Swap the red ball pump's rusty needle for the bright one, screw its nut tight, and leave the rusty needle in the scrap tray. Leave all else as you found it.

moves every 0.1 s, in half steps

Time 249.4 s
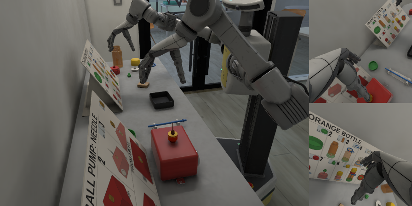C529 R450575539500600500401500516104t509490633i525612635m507613635r489613631e514554611 L502566414500600500599500484104t509510633i525388635m507387635r489387631e586574382

R503498502 L503498502
hold
Lr499511501
Lr499545493
Li501500500r500563468
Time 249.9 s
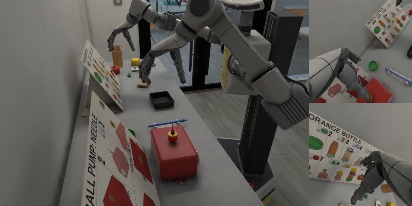C529 R450575539500600500401500516104t509490633i525612635m507613635r489613631e514554611 L503566414500600500599500484104t509510633i525388635m507387635r487420629e586574382

Lr501552444
Lr502523451
hold
Lr500500492
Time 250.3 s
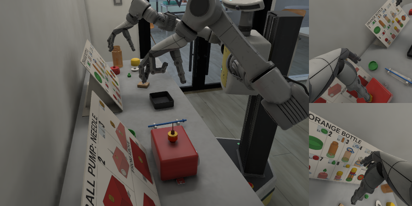C529 R450575539500600500401500516104t509490633i525612635m507613635r489613631e514554611 L503566414500600500599500484104t509510633i526388635m507387635r489457573e586574382

hold
hold
Rr500489501
Rr499455493
Ri501500500r499437468
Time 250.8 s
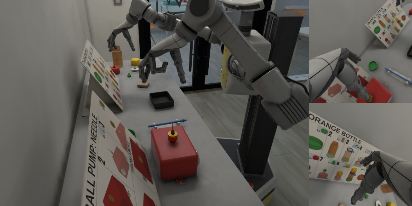C529 R450575539500600500401500516104t509490633i525612635m507613635r488580629e514554611 L503566414500600500599500484104t509510633i526388635m507387635r489457572e586574382

Rr500448443
Rr500477451
hold
Rr501501492
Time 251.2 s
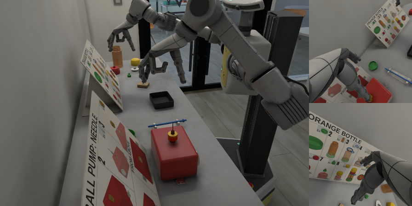C529 R450575539500600500401500516104t509490633i526612635m507613635r488543574e514554611 L503566414500600500599500484104t509510633i526388635m507387635r489457572e586574382

hold
B499502500
B495509500
B490518500
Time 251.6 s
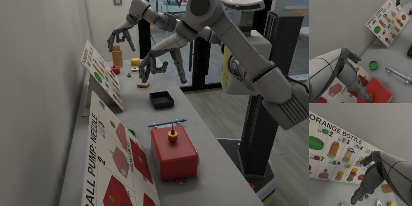C529 R451575537500600500401501516104t509490633i526612635m507613635r489544571e514554610 L503565412500600500599500484104t509510633i526388635m507387635r489457572e587574380

B485526500
B480534500
B476541500
B473548500
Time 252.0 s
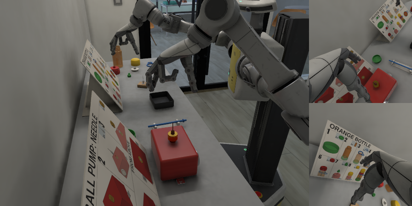C529 R458575520500600500401500516104t509490633i526612635m507613635r489544571e520554594 L510566395500600500599500484104t509510633i526388635m507387635r489457572e592575365

B470552500
B467556500
B466559500
B466561500
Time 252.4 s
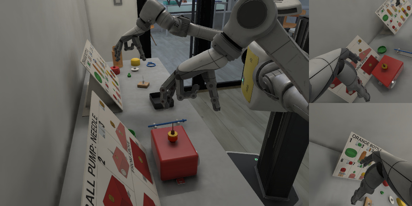C529 R468575493500600500401500516104t509490633i526612635m507613635r489544571e530554569 L520566368500600500599500484104t509510633i526388635m507387635r489457572e602574340

B465560500
B466558500
B468555500
B471551500
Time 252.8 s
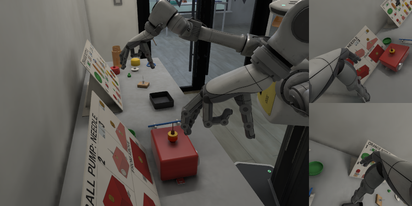C529 R478575467500600500401500516104t509490633i526612635m507613635r489544571e540554543 L530566342500600500599500484104t509510633i526388635m507387635r489457572e612574313

B474546500
B478539500
B482532500
R502498504 B486524500
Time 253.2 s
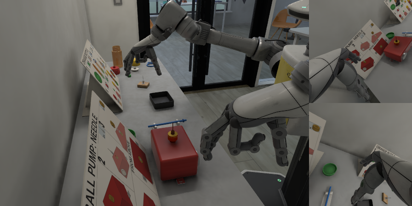C529 R484575450500600500401500516104t509490633i526612635m507613635r489544571e547554524 L536566325500600500599500484104t509510633i526388635m507387635r489457572e619574295

L502496504 B491515500
hold
hold
hold
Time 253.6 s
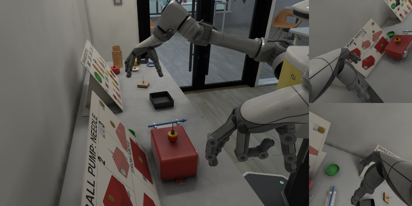C529 R485575448500600500401500516104t509490633i526612635m507613635r489544571e549554520 L537565323500600500599500484104t509510633i526388635m507387635r489457572e621574290

B500500500 E492498
E470494
E437487
E404480
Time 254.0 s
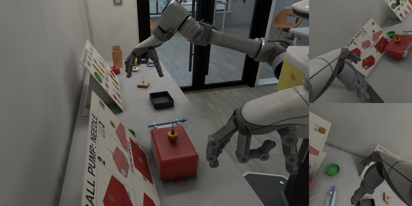C529 R485575447500600500401500516104t509490633i526612635m507613635r489544571e549554519 L537566322500600500599500484104t509510633i526388635m507387635r489457572e621574290

E379475
E369473
E376474
E398479
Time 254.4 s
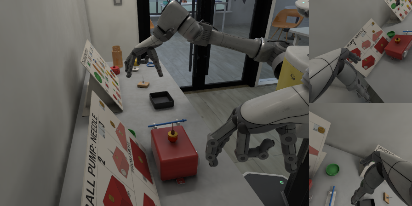C529 R485575447500600500401500516104t509490633i526612635m507613635r489544571e549554520 L537566322500600500599500484104t509510633i526388635m507387635r489457572e621574290

E432486
hold
hold
hold
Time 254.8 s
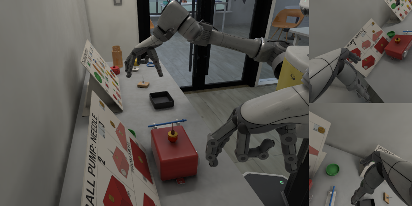C529 R485575447500600500401500516104t509490633i526612635m507613635r489544571e549554520 L537566322500600500599500484104t509510633i526388635m507387635r489457572e621574290

hold
hold
hold
R507504513500488500500t500503501i500499500m500499500 L502496502t500497501i500501501m500501500
R512510526500474500500t501506501i500495501m500496500 Lt501494501i500505501m500504500
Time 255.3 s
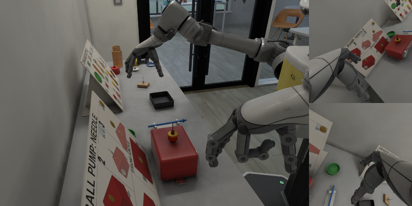C529 R486576449500600500401500510104t509491634i526611635m507612635r489544571e549554521 L537566322500600500599500484104t509509634i526388635m507388635r489457572e621574290

R516516538500462500500t501509500i500492500m500493500 Lt501491501i500508501m500508500
R519518543500456500500t502510500i500491500m500490500 Lt502490500i500509500m500510500
R520520545498452500500t502509500i500491500m500489500 Lt502491499m500510500
R520522547498452500500t502510500i500491500m500489500 Lt501491500m500510500
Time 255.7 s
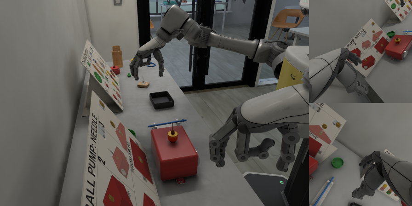C529 R489580457499600500403499477079t511504634i526599636m507600635r489544571e552561536 L537565322500600500599500484079t511496634i526400636m506400635r489457572e621574290

R517520543500454498500t502510500i500490500m500490500 Lt501491500i500503499m500510500
R516516539500460498500t502511500i500489500m500490500 Lt502490500i500507499m500511500
R514512530500468498500t502510500i500489500m500489500 Lt502490500i500509500m500511500
R511508524498476500500t502510500i500489500m500489500 Lt502491500i500510500m500511500
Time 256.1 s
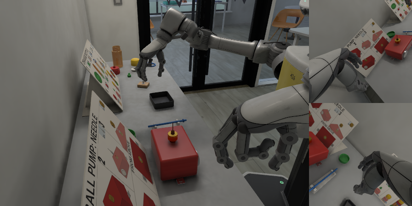C529 R492584464500600501412500452052t513517634i526585636m506586635r489544571e556567547 L537565322500600500599500484056t513484634i526408636m506414635r489457572e621574290

R507506513498486500500t501509500i500489500m500489500 Lt500498500i500510500m500505500
Rt501509500i500489500m500490500 Lt500498500i500509500m500503500
R502498502t501509500i500494500m500489500 Lt500498500i500505500
Rt501507500i500494500m500495500 Lt500496500m500503500
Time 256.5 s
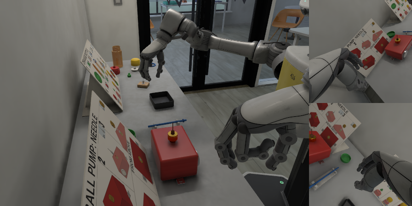C529 R493584465499600500414499448028t515528634i526573636m506572635r489544571e557568550 L537565322500600500599500484045t513480634i525418636m506419635r489457572e621574290

Rt500503500m500496500 Lt501480496i499509498m500510497r500499498
Rt500499500i500499500m500499500 Lt500499500i500501500m501500500r500499500
Rt501509498i499494498m500493498r500500499 L505494503
R505496503t500502500i500499500m500499500r501500500 L505494505
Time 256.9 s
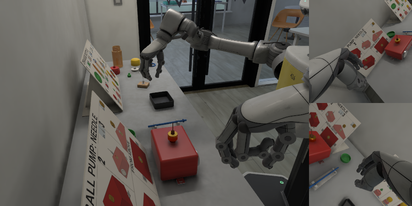C529 R493584466500600500414500448022t515531634i526570635m506569635r489544571e557568550 L537565322500600500599500484038t514475634i525421635m507421635r489456571e621574290

Rt500508498i499495499m500496499r500500499 Lm500498500
Rt499497501i500502501m500503501r500500501
Lt500501500
hold
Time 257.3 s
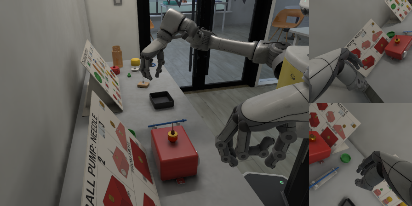C529 R493584466500600500414500448021t516532634i525569636m506570635r489544571e557568550 L537565323500600500599500484043t514479634i525420636m507419635r489456571e621574290

hold
L502500502500502500500
L500502502502504500500
L498508500504508499500e490512500
L494512501504512497500e482518500
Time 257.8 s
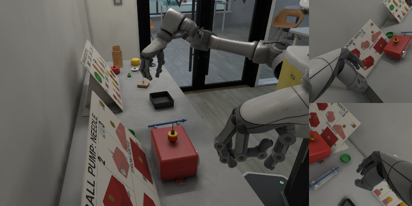C529 R493584466500600500414499448021t515532634i525569636m506570635r489544571e557568550 L537566323501600502598500481043t514479634i525420636m507419635r489456571e620575290

L491516504505514497500e480520500
L487520507507518496500e480520502
Re499498496 L484526510510522498500e474526501
L479526515510526498500e466526503
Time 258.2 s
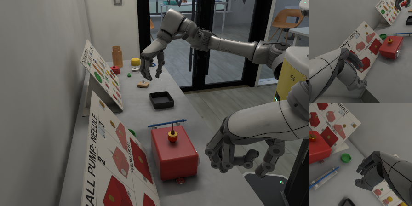C529 R493584466500600500414500449021t515532634i525569636m506570635r489544571e557568550 L534571324504600507595498468043t514479634i525420636m507419635r489456571e615580291

R502496502500500500500 L474526520510530500500e462528506
L471530527512534499500e457534507
L466528534513538501500e445530511
L462526543513542501500e438530515
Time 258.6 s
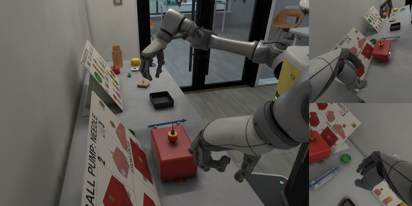C529 R493584466500600500414500449021t515532634i525569636m506570635r489544571e557568550 L527577329507599513584501445043t514479634i525420636m507419635r489456571e606587292

L458522552513544503500e434524518
L455518560513546505500e427522523
L455514569514548509500
L455508579515550511500
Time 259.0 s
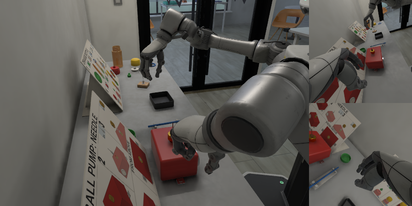C529 R493584466500600500414500449021t515532634i525569636m506570635r489544571e557567550 L519581340510598519564508423043t514479634i525420636m507419635r489456571e591590297

L456502585513550512500e416504536
L457494589513550512500e414494540
L460488592511550514500e421484541
L467484595509548514500e424476545
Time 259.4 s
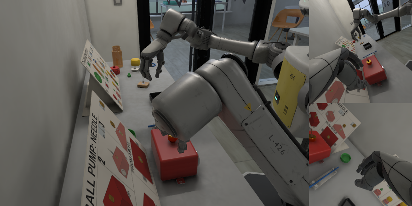C529 R493584466500600500414500449021t515532634i525569636m506570635r489544571e557567550 L508582361511597524525520405043t514479634i525420636m507419635r489456571e573589305

L473484596505546515500e424470549
L478486592501546514500e431468549
L486490587497546515500e433464553
L491492582495544513500e438462554
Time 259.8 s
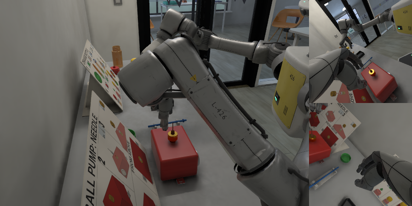C529 R493584466500600500414500449021t515532634i525569636m506570635r489544571e557567550 L503579378510597521493522403043t514479634i525420636m507419635r489456571e559581316

L495494575491542514500e448458552
L499498566488540513500e451456551
L501496555486536511500e457460550
L504496546486532511500e466462544
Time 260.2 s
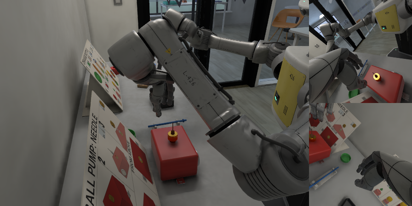C529 R493584466500600500414500449021t515532634i525569636m506570635r489544571e557567550 L501579393506599510459511410043t514479634i525420636m507419635r489456571e549572326

L504494538490528510500e471464539
L504494530491524508500e478470533
L505496523491518506500e481478528
L506496517493512504500e488484521
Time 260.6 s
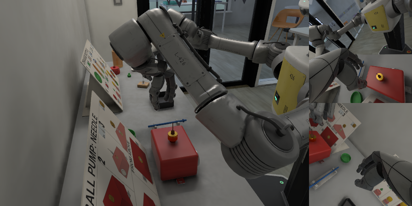C529 R493584466500600500414500449021t515532634i525569636m506570635r489544571e557567550 L502579399501600501443502418043t514479634i525420636m507419635r489456571e545565332

L504496511e491490514
L503496505500502500500
hold
R502498502
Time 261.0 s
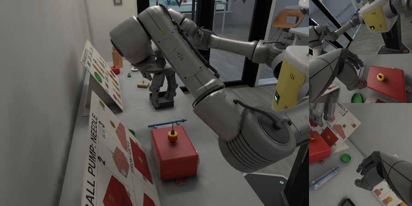C529 R493584466500600500414500448021t515532634i525569636m506570635r489544571e557567550 L502578401500600500440500420043t514479634i525420636m507419635r489456571e544564334

hold
L502498502500502500500
L506500499500512500500
L507502496500524500500
L511504494498536500500e488490521
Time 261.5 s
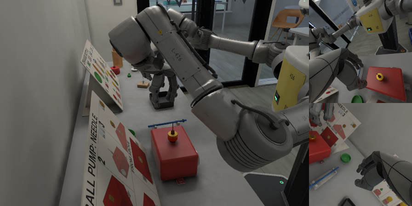C529 R493584466500600500414500449021t515532634i525569636m506570635r489544571e557567550 L502579400500600501433501426043t514479634i525420636m507419635r489456571e543564335

L513504493498544500500e492474520
L515502493498550500500e496456521
L515504493500552500500e503430522
L513504493500552500500e511414524
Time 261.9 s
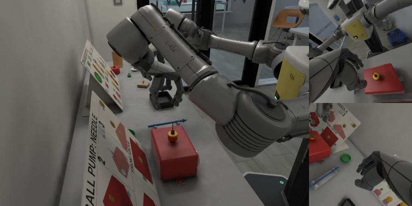C529 R493584466500600500414500449021t515532634i525569636m506570635r489544571e557567550 L505580398500600500411500454043t514479634i525420636m507419635r489456571e543555338

L515504493500552502500e512408530
L515504493498552502500e516410536
L512504491498550500500e515416542
L511504494498548500500e511430545
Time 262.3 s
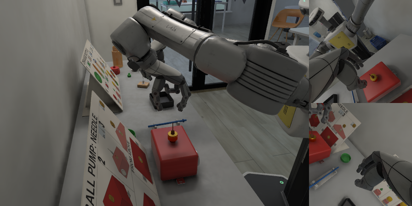C529 R493584466500600500414500449021t515532634i525569636m506570635r489544571e557567550 L507582396500600500400500490043t514479634i525420636m507419635r489456571e547535344

L509504496498546500500e509446543
L509514494498534500500e504466530
L509526494498518500500e501488512
L507522496500508500500
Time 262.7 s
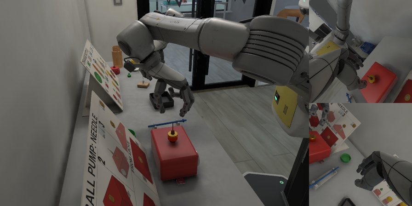C529 R493584466500600500414500448021t515532634i525569636m506570635r489544571e557567550 L508585395500600500401500515043t514479634i525420636m507419635r489456571e550527349

hold
hold
hold
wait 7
L502500500
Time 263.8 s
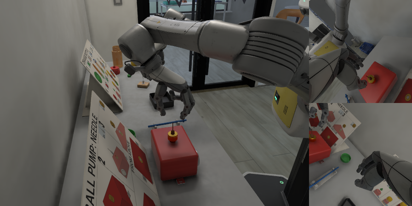C529 R493584466500600500414500449021t515532634i525569636m506570635r489544571e557567550 L509586395500600500401500516043t514479634i525420636m507419635r489456571e549528349

hold
L502498500
hold
hold
L504526501t500499500i500502500m500501500
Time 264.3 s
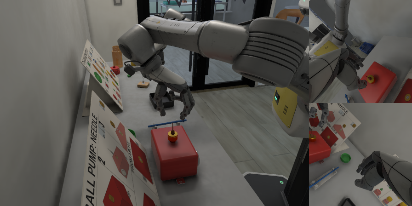C529 R493584466500600500414500449021t515532634i525569636m506570635r489544571e557567550 L509586395500600500401500516043t514479634i525420636m507419635r489456571e549528349

L504556501t500497500
L504568501t501486498i500507499m499506499r500500498e485526499
L502564502500498500500t500499500i500501500m499500500r500501500e486522503
L502556502i500499500m500500501
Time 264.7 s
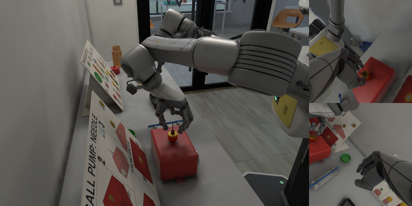C529 R493584466500600500414500449021t515532634i525569636m506570635r489544571e557567550 L509601395500600500401500515034t515473634i525424635m506422635r489457571e547532348

L504548501
L504528501
L502508500
hold
hold
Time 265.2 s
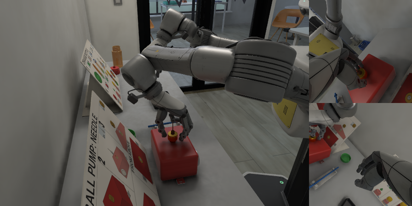C529 R493584466500600500414500448021t515532634i525569636m506570635r489544571e557567550 L509607395500600500401500515039t514477634i525422635m507421636r489457571e546536347

Lt500499500i500502500m500503500
L502498502500498500500t501495500i500505500m500506500
Lt501492500i500508500m500509499
L502498502500498500500t502490500i500510500m500510499
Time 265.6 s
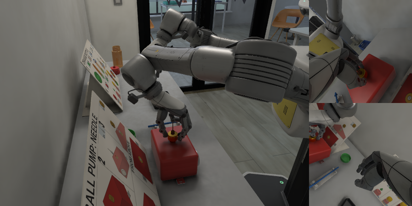C529 R493584466500600500414500449021t515532634i525569636m506570635r489544571e557567550 L509607395500600500401500514030t515473634i526427635m507427636r489457571e546536347

L502496502500496502500t500499500i500505500m500505500
Lt500499500i500501500m500501500
L502498502500498500500t501487497i499505498m500505497r500499499
L502498502500494500500t503475492i498511496m499511495r500500497
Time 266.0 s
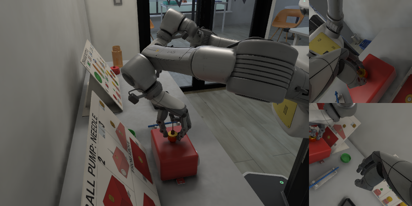C529 R493584466500600500414500448021t515532634i525569636m506570635r489544571e557567550 L509607395500600500401500512025t515471634i526431635m507430635r489457571e546535347

L502498502500474500500t504468488i498515495m499515494
L502496502500454500500t503469489m499514494r500500497e506498491
L504496501500446500500t503469489i497516495m500515494r500500497
L504496501500440500500t503470489i497516495r500500497
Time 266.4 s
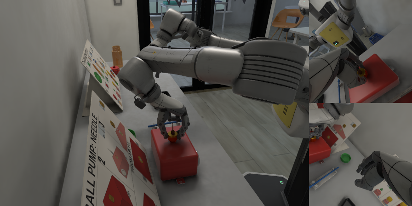C529 R493584466500600500414500448021t515532634i525569636m506570635r489544571e557567550 L509607395500600500401500484022t515470634i526431635m506431635r489457567e548535343

L504496499500428500500t503469488m500514494r500499497e526496466
L502498500500416502500t503469488r500499497
L502498500500406502500t503469488r500499497
L504496499502398502500t503469488r500499497
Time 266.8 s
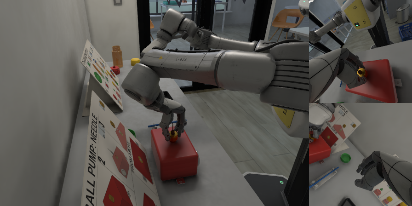C529 R493584466500600500414500448021t515532634i525569636m506570635r489544571e557567550 L509607395500600499434499425022t515470634i526431635m507431635r489456563e556534333

L504496499502394502500t503469489
L504498499502396502500t503469489r500499498
L504498499500396502500t503469489r500498499
L502498500500396502500t503469489e568474465
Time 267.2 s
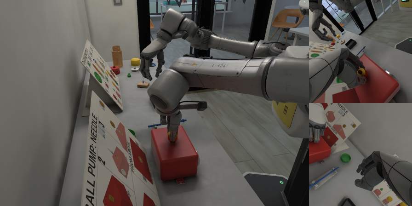C529 R493584466500600500414500449021t515532634i525569636m506570635r489544571e557567550 L509607395500600499506499400022t515470634i526431636m507431635r489454560e571532320

L502498500500406502500t503470489
L502498500500418502500t503470489e545460499
L502498500500428502500t503470489m499515494
L504498501500432502500t503470489i497516494e525480501
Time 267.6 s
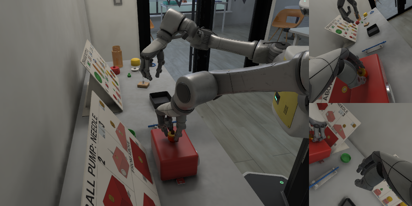C529 R493584466500600500414500448021t515532634i525569636m506570635r489544571e557567550 L509606395501600500561499421022t515470634i526431636m507431635r489453560e582524319

L504498501498436502500t503470488e511516483
L504500501498436502500t503470489e495540477
L504498501498422502500t503470489e478546482
L504498501500406502500t503470489e459538498
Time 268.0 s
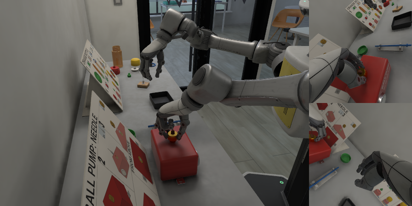C529 R493584466500600500414500449021t515532634i525569636m506570635r489544571e557567550 L509606395501600500593499464022t515469634i527431635m507431635r489453560e582530314

L502498502500398502500t503470489
L502498502498394502500t503470489
L503498504496394501500t503470489
L502498502496396501500t503470489e427450601
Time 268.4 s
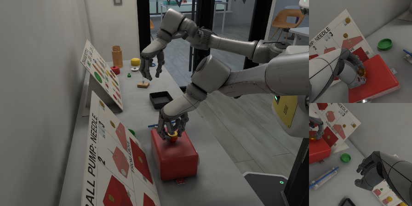C529 R493584466500600500414500449021t515532634i525569636m506570635r489544571e557567550 L509606395500600501595500530022t515469634i527431635m507431635r489453560e570527324

L502498502498396500500t503470489
L502498502498394500500t503470489e439456611
L502498502498396498500t503470489
L502498502495396497500t503469489
